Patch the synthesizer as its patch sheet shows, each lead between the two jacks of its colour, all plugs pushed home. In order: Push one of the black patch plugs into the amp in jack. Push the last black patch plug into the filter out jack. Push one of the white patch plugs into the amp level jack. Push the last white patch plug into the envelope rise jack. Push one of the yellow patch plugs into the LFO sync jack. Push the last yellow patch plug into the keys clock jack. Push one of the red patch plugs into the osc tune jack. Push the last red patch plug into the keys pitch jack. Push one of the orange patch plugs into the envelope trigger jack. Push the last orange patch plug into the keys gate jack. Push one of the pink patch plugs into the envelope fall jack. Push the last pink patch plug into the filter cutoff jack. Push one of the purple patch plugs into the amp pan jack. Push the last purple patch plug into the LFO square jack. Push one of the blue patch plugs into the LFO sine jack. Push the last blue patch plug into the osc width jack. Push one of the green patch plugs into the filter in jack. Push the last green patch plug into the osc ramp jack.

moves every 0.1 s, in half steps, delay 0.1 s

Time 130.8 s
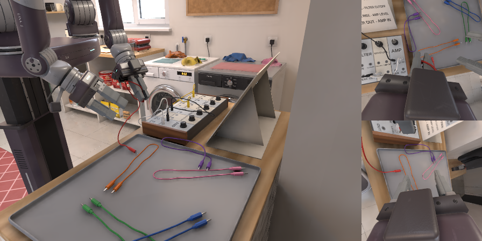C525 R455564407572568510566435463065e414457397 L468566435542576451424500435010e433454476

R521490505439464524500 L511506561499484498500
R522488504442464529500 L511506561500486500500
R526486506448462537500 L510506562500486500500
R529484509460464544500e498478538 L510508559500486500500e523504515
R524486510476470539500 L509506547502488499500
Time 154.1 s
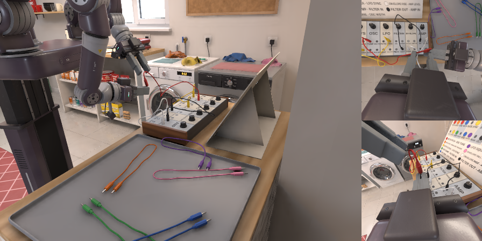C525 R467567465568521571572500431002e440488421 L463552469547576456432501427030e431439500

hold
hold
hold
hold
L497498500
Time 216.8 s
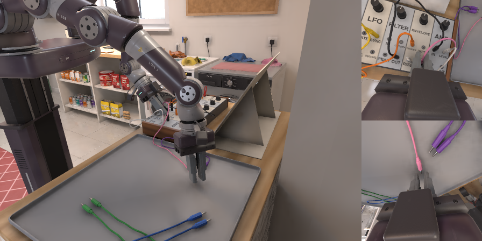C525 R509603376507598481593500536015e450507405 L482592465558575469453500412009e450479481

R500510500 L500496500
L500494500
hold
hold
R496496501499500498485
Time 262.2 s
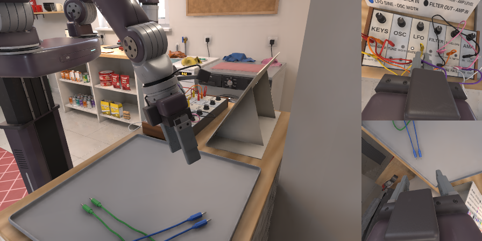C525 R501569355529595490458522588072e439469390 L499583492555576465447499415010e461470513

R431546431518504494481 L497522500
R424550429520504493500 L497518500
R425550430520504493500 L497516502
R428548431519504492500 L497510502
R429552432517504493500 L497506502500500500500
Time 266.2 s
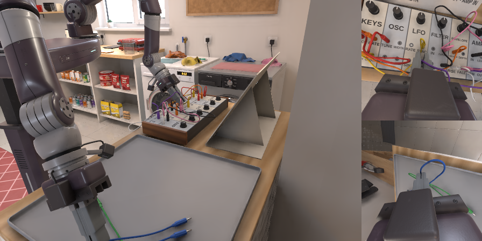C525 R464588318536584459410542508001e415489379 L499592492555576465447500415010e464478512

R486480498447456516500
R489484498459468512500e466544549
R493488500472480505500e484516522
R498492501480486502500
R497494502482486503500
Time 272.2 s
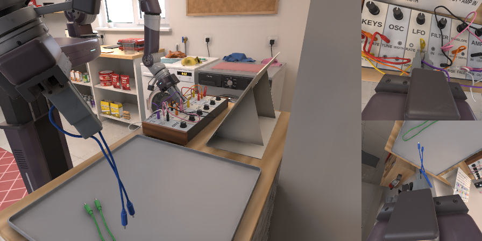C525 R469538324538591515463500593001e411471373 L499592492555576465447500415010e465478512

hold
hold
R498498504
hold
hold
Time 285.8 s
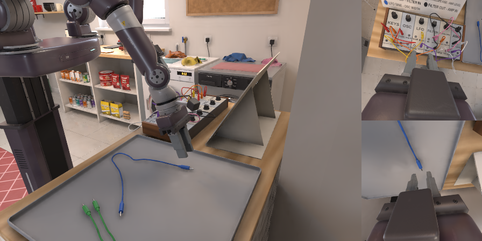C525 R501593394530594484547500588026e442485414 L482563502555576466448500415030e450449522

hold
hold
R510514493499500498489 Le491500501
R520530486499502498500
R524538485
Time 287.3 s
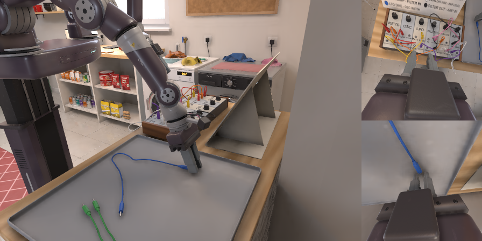C525 R508605390530594483549500587015e446498411 L482561502555576466448500415030e448448522

hold
R498498501
hold
hold
R491462504 L492498481
R481426508502502499500 L484496460
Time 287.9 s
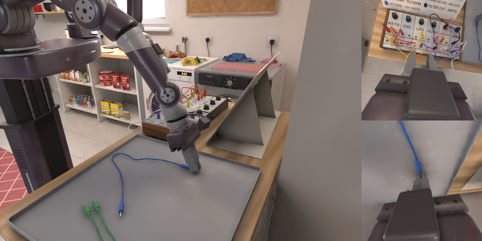C525 R508605390530594483549500587002e446498411 L482561502555576466448500415030e448448522

R474412509511520492500 L478494445500502500500
R470422509523540484500 L473492435
R471434511527554476500 L473492431498506501500
R471446511526558471500 L474492430498508501500
R466454517524556461500 L475494431500510500500
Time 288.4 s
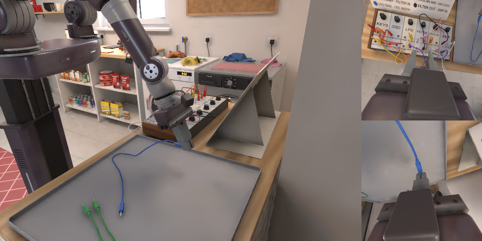C525 R503587392536592486564487576002e440478412 L478560490555577466447500415030e444447509

R458456520522552452500 L475494431500512500500
R445460522529544452500 L474492433498514501500
R435464527543536457500 L474492433498514501500
R436474531558530464500 L473492431499516498500
R441484530566528472500 L474494430499516498500
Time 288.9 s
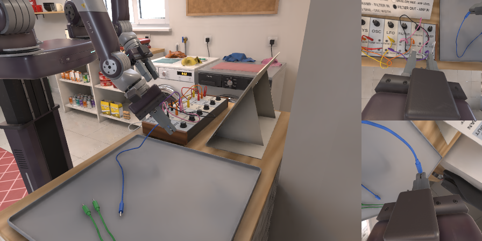C525 R491575397563576487576442530002e427468413 L471559470550577460438500422030e438445496

R447490528570524482500 L474494430498516501500
R450492526571522486500 L475494431498516501500
R451492525572522490500 L474492433498516501500
R453492524574520494500 L474492433500516500500
R455492523575518498500 L474490433500516500500
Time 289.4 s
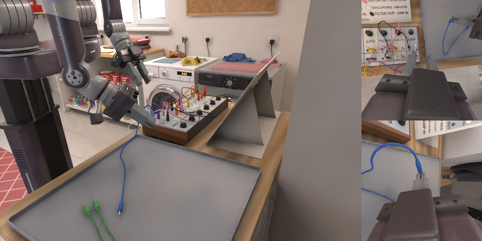C525 R477573402575564513565429473002e422468402 L465558452544577454428500431030e431445487

R454492521576516502500 L474492433498516501500
R454494521575514505500 L474494433498514501500
R453494524575514505500 L475492434500514500500
R450496523575512508500 L475492434499512498500
R449498524572510508500 L475492434498512501500
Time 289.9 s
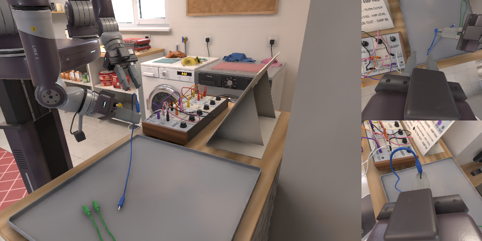C525 R466571407578549538558465426002e418474386 L458556434538577449419500441030e425445480

R452500522553510506500 L478492432498512501500
R460500519532508504500 L481494435498510501500
R476500515514504502500 L487496450
L492498469
L497496485
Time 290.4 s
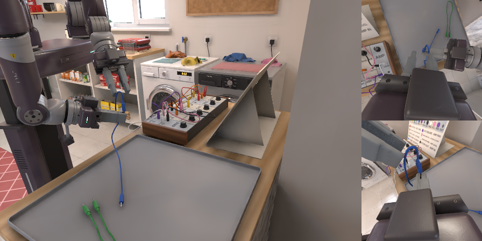C525 R456572411580534549552500415002e412483377 L453555417533577445415500447030e421447474

hold
R498498501
hold
hold
hold
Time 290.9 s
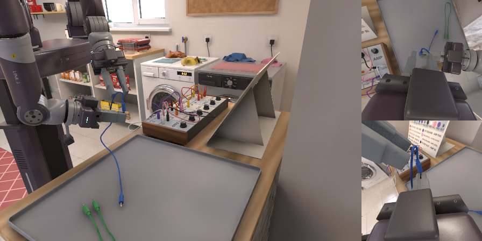C525 R456572412580535549552500415002e412483377 L453555415533577445415499448030e420447473

hold
hold
hold
hold
L511524485500500500495
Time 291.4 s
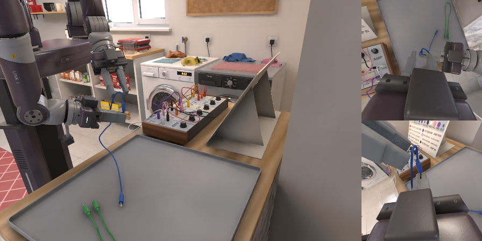C525 R456572412580535549552500415002e412483377 L453555415533577445415499448030e420447473

L522548469
L520544473
L511524485
hold
L500502503499500498475
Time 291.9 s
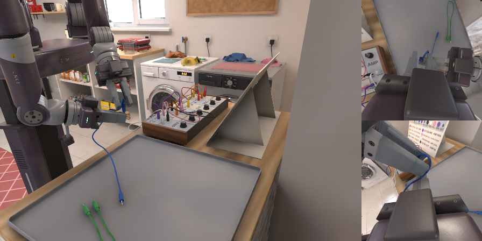C525 R456572411580535549552500415002e412483377 L457563409533577445415499448025e424455468

hold
L500500503
hold
R498498501499500498513
hold
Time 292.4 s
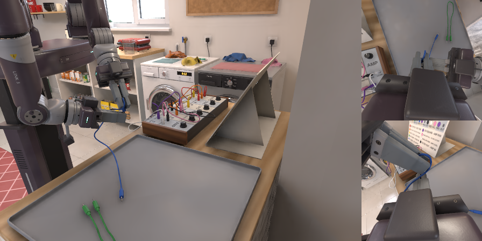C525 R456572412580535549552500415002e412483377 L457563409533576445415499448010e424456467

R497496502
hold
R496496501500502500500 L501498504
R477486489493514500500 L515496514
R461476474481526504500 L530494528
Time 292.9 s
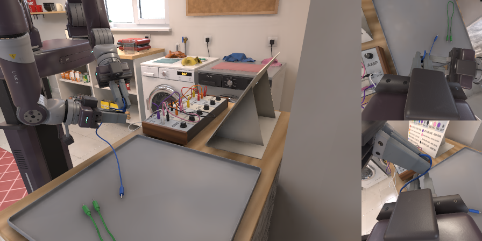C525 R456572412580534549552500415015e411483377 L457563409533576445415499448010e424456467

R465474468459522508500 L534496547500496500500
R482478471439512514500 L531500564500490500500
R499482474428500520500 L527504572500486500500
R507484473427490522540 L522508575500484497500
R513486473429484524540 L518510573500482497500
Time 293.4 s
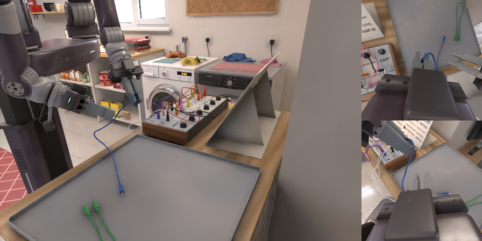C525 R450566404581555520542469415015e405467386 L465563421536576446418499443010e430454473

R516488471431482527532 L515510573500480500500
R519488472432480532500 L514508574500480500500
R525486470434478535500 L515508576500480497500
R532484465443480544500 L515508576500480497500
R536482462455484550500e517466554 L514510571500480500500
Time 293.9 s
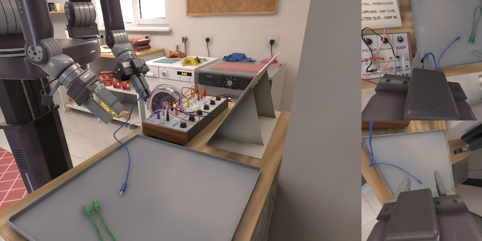C525 R454564396564577492566441453065e409451407 L470566440545576453428500430010e434454478

R531484475476486542500e523474525 L510508555500484500500e510502510
R519488489495488531500 L507504534
R511494492502490523500 L505502524500494500500
R509492491502490520500 L502502523500494500500
R507492493504492519500 L500500524500494500500
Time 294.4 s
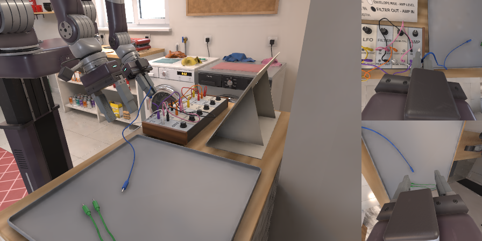C525 R461561390538591483587459473065e413445413 L473568452550576458437499423010e437455482

R509490491504492519500 L502500523500496500500
R510492490504490519500 L505502524500496500500
R509494489503488518500 L505502524500494500500
R507496490500486514500 L502502523
R506496491499484513500 L501500522500496500500
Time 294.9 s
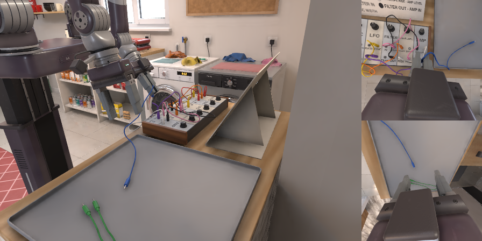C525 R464559388522597488595476481065e422442408 L474569458552576461440499420010e439455485

R505494494499484516500 L502500523500496500500
R507494493499486516500 L503502525500496500500
R509494491499486516500e507506500 L505502524499496498500e515504504
R510494490499484516500 L505502524500496497500
R511492487498482518500 L504502526502494499500
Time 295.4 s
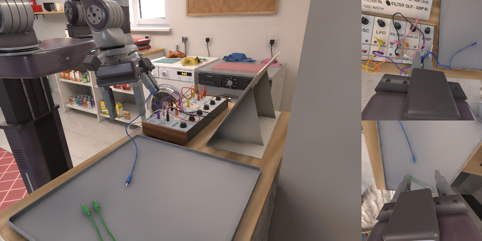C525 R465559385512599490599487493065e425444407 L475569463553576462443499418010e442456487

R511492487497484517500 L501502526
R507494493498490511500 L500500517
R502496499498496504500
hold
hold
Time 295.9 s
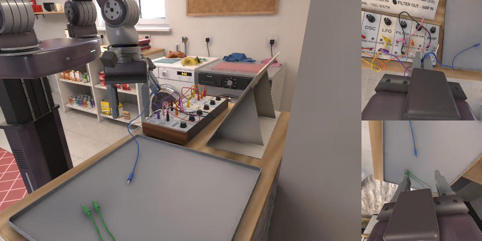C525 R468558382500599490600500505065e428446407 L476570468554576464445500416010e444457489

hold
hold
R500498503
hold
hold
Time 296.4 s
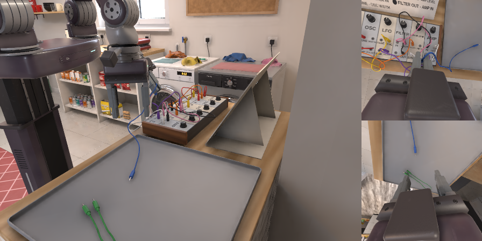C525 R468558382501599489600500505065e428446407 L476570468554576464445500416010e444457489

hold
hold
hold
hold
hold
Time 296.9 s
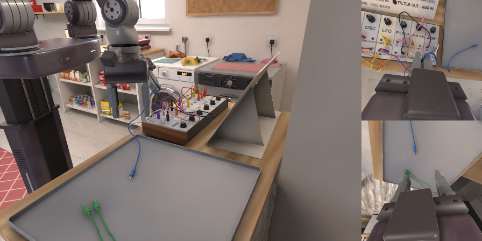C525 R468557382501599489600500505065e428446407 L476570468554576464445500416010e444457489

hold
hold
hold
hold
hold
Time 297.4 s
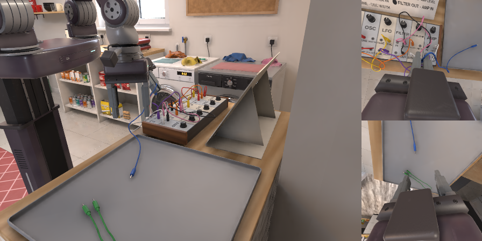C525 R468558382501599489600500505065e428446407 L476570468554576464445500416010e444457489

R492530503500504500461
R486562505500506500500
R482588506500510500500
R482600506500514500500
R480606507499514498500
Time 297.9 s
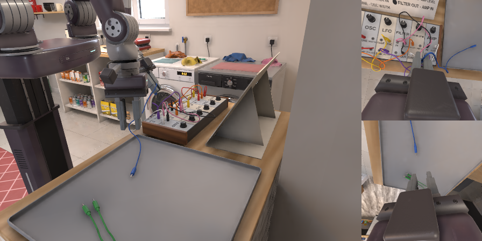C525 R466569383500599490600501501026e432453405 L476570468554576464445500416010e444457489

R479604508499512498500
R481580508500510497500
R487554507
R493524505499504498500
R497506502
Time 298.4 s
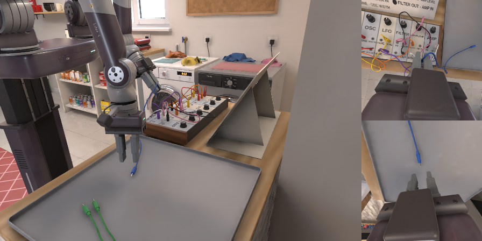C525 R462592384499599490600500491026e439470401 L476570468554576464445500416010e444457489

hold
hold
hold
hold
hold
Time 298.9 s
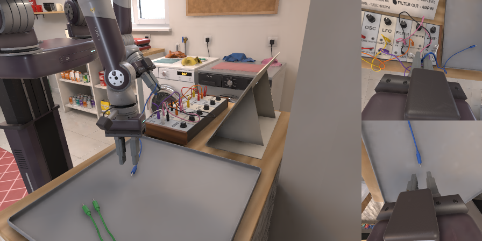C525 R462593384499599489600500490026e439471401 L476570468554576464445500416010e444457489

hold
hold
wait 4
R498518501500500500489
R497536502
R497542502
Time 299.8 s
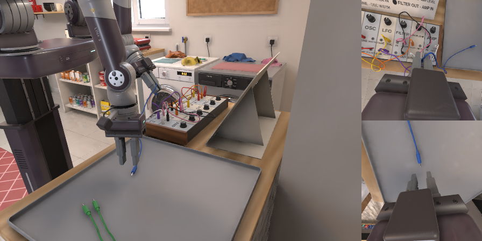C525 R462593384499599489600500490026e439472401 L476570468554576464445500416010e444457489

R498536501
R498530501500502500500
R497524500
R497516500
R498508501
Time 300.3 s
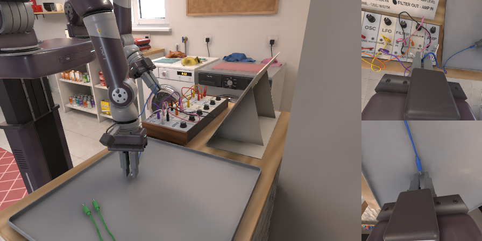C525 R462604384498599490599500489015e441481400 L476570468554576464445500416010e444457489

hold
R500498503
R497498502500500500485
hold
hold
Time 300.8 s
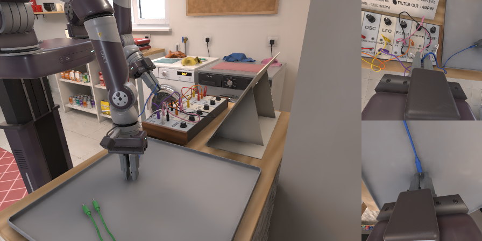C525 R462605384499599490599500489003e441482400 L476570468554576464445500416010e444457489

hold
hold
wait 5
R499462513499496498500 L509498513
R497426524500498497500 L523496525
R497406534507518495500 L533494536
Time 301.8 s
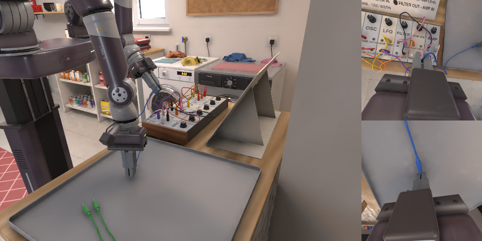C525 R462603384499599490600500490002e441480400 L476570468555576464445500416010e444457490

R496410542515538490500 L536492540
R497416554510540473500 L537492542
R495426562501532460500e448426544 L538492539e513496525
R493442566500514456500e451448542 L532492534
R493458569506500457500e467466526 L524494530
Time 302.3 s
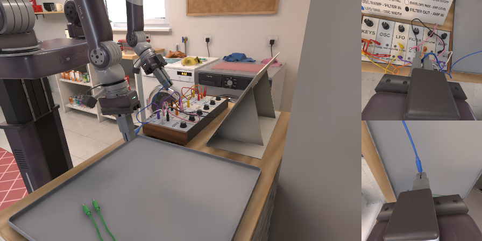C525 R462579397520598492591479465002e432458407 L487569478554576464445500416010e450455500

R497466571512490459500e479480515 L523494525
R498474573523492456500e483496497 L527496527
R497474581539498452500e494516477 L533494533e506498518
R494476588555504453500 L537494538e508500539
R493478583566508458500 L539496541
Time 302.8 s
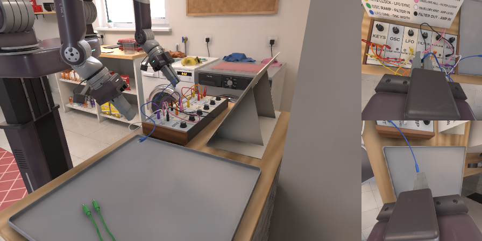C525 R461572415555583510579452461000e427454410 L495567486554576464445500416010e454455508

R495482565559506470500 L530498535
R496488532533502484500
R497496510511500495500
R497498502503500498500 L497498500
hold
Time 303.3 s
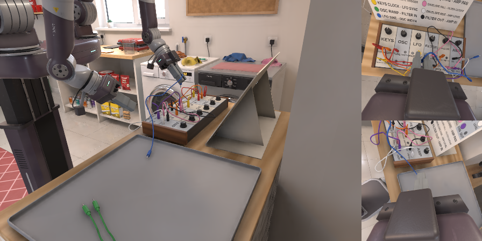C525 R461569425569566531569455443000e427463402 L500567491554576464445500416010e455455514

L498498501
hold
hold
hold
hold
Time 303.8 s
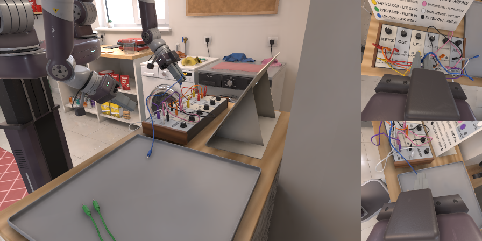C525 R461569426569565532569455443000e427463402 L500567491554576464445500416010e455455514

hold
R503512490480494507526
R510528480462488515500
R515538472446484524500
R516544467441482530500
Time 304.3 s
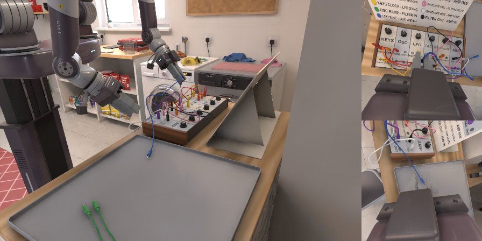C525 R462573423563574523575451455026e428462406 L500567491554576464445500416010e455455514

R518548463441484542500
R518550460451490548500
R513536473471494543500
R507524485489498533500
R503516488499498526500
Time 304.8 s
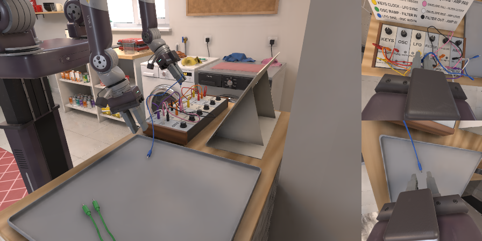C525 R466585415532595497593468481026e435462418 L500567491554576464445500416010e455455514

R503516488501498522500
R505514487501498522500
R508514487501498522500
R508514484501496522500
R506518484501496519500
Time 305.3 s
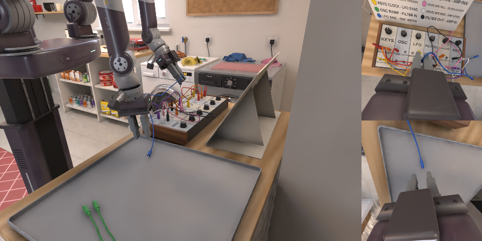C525 R468589412514599498598486483026e442464417 L500567491554576464445500416010e455455514

R507518485504496517500
R505514489505498514500
R501506494
hold
hold
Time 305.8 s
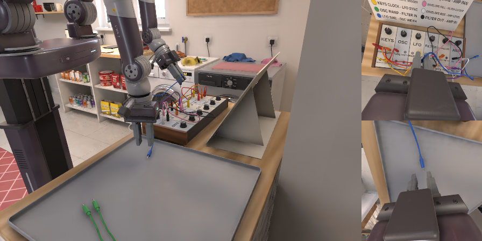C525 R469593409500600501599500485026e448469413 L500567491554576464445500416010e455455514

R501518494493498500489
R502536486487496502500
R504542485486494500500
R504538485487496499500
R500532490492498499500
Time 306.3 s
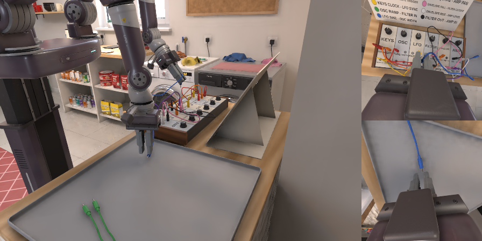C525 R470600406499600493599500488015e450475414 L500567491554576464445500416010e455455514

R497524495496500501500
R499516498
R500508500
R500502500
hold
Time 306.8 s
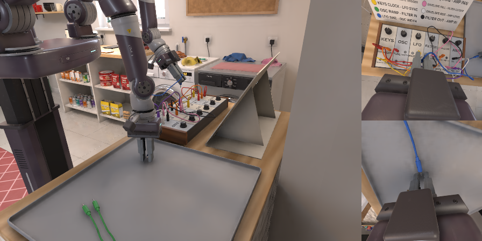C525 R470605405498599490599500488015e451481415 L500567491554576464445500416010e455455514

hold
R498498501500500500485
hold
hold
hold
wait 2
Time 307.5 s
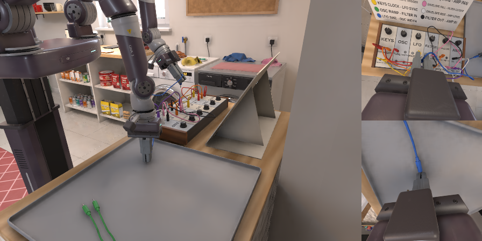C525 R470605405498599490599500488002e451481415 L500567491554576464445500416010e455455514

R496462508500498500500 L506496508
R493428515502500499500 L514494517
R492412520507518495500 L519498526
R490420524514538492500 L517508527
R491430526515548480500 L511522522
